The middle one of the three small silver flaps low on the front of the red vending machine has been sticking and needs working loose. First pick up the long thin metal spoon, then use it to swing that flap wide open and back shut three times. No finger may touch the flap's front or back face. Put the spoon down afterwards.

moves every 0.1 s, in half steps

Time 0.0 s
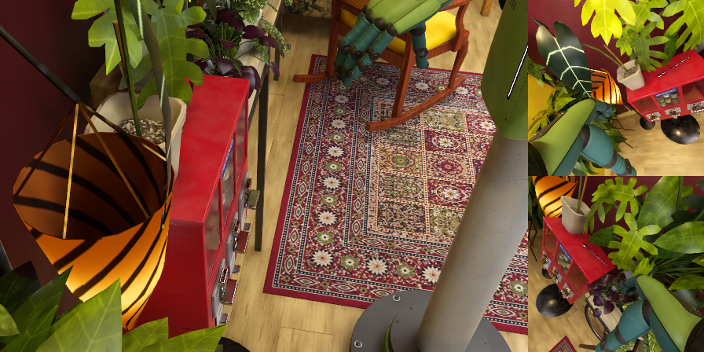C543 R532621529500600500402500479096t515488623i521606624m504606625r487607622l472604602e578608608 L544605420500600500598500520096t515512623i521394624m504394625r487393622l472396602e628575364

hold
hold
L501500493502498501500
L498500483504494501500
L499502472506492502500
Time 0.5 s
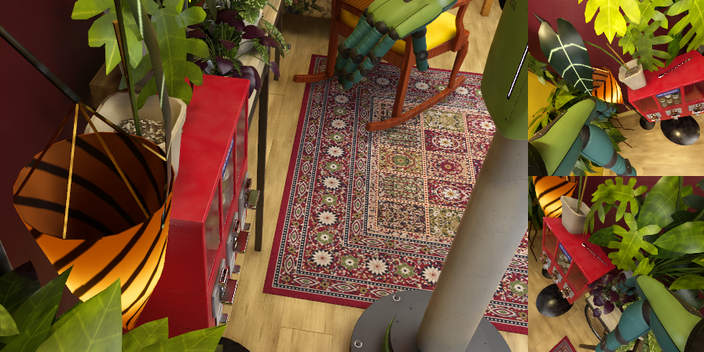C543 R532621529500600500402500479096t515488623i521606624m504606625r487607622l472604602e578608608 L544605417500600503597500522096t515512623i521394624m504394625r487393622l472396602e628576364

L498502460508490503500e519520485
L498504453510486503500e525522484
L497508445513482503500e523532480
L498514438516482502500e522542474
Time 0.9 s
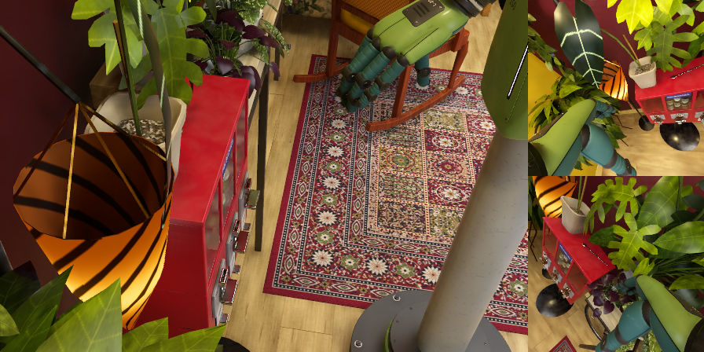C543 R532621529500600500402500479096t515488623i521606624m504606625r487607622l472604602e578608608 L543606407497599511594499533096t515512623i521394624m504394625r487393622l472396602e633582360

L499520433519482502500e524550473
L499528433520480500500e521558473
L496538434522478502500e516566472
L492548438523480500500e512572474
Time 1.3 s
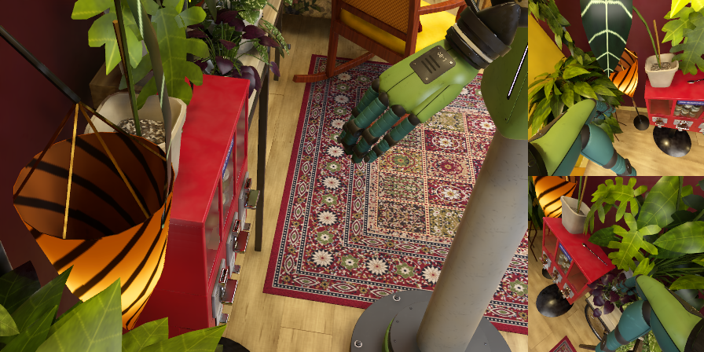C543 R532621529500600500402500479096t515488623i521606624m504606625r487607622l472604602e578608608 L543611394494597524589495545096t515512623i521394624m504394625r487393622l472396602e638595353

L489556446524484498500e504578478
L483566457527484498500e495584481
L476574472526486495500e484588485
L469578491528492494500e470588489
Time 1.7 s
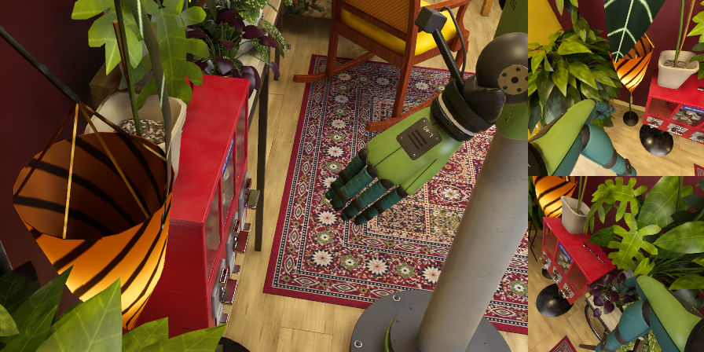C543 R532621528500600500402500479096t515488623i521606624m504606625r487607622l472604602e578608608 L539625386492590543583483553096t515512623i521394624m504394625r487393622l472396602e636613349

L461580511526496492500e458586495
L455580531522498492500e446582504
L449578552519502492500e431576510
L442568574516508492500e420566519
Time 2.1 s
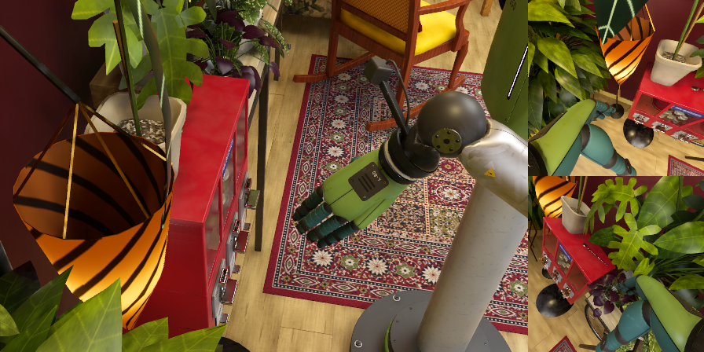C543 R532621528500600500402500479096t515488623i521606624m504606625r487607622l472604602e578608608 L530642393496581558581469549096t515512623i521394624m504394625r487393622l472396602e625631349

L440564593512512491500e411556527
L442552607508514493500e405542535
L447542621502518494500e400528541
L452532630496520495500e398510547
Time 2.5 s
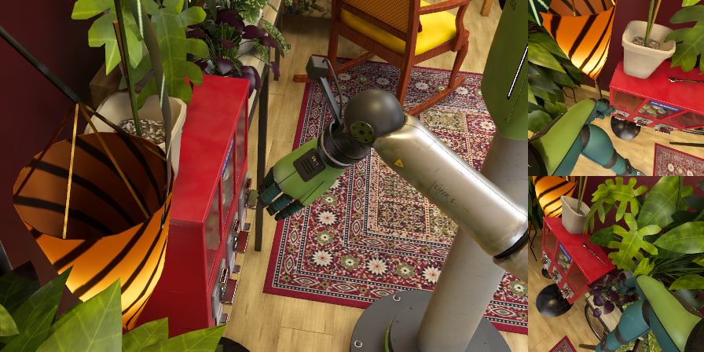C543 R532621528500600500402500479096t515488623i521606624m504606625r487607622l472604602e578608608 L516654419510578562585461536096t515512623i521394624m504394625r487393622l472396602e604641357

L457522634492520497500e398494553
L465514633487520500500e402482558
L472508628482520501500e407470562
L479504618479518504500e415460563
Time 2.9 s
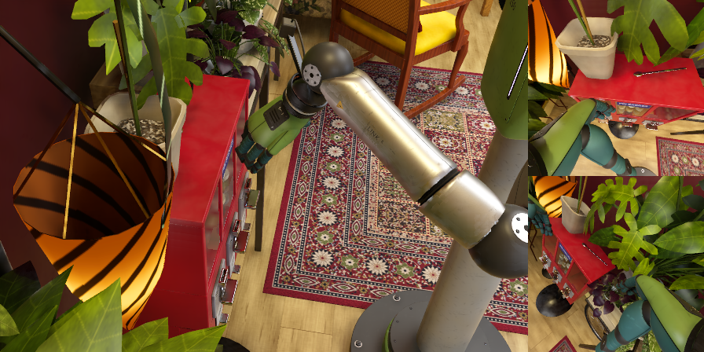C543 R532621529500600500402500479096t515488623i521606624m504606625r487607622l472604602e578608608 L510657447519584551589463527096t515512623i521394624m504394625r487393622l472396602e582638370

L484502609477516507500e425452564
L488500600473516509500e434444565
L492496585471514511500e445440564
L492494572473512512500e455438561
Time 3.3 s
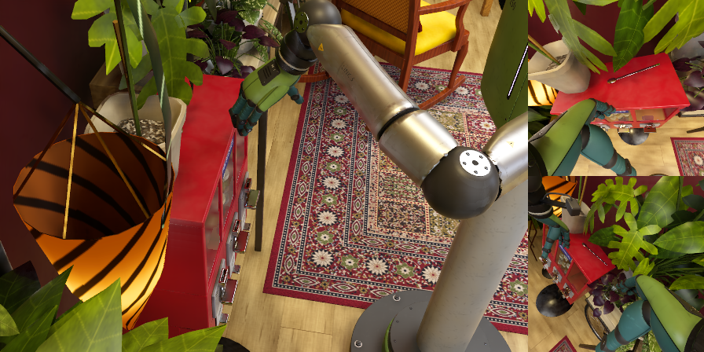C543 R532621529500600500402500479096t515488623i521606624m504606625r487607622l472604602e578608608 L508658467518594530594475522096t515512623i521394624m504394625r487393622l472396602e568626384

L492494559472510514500e462438559
L492494549473510515500e471440556
L492492539475508513500e479444550
L494490531477504513500e484448546
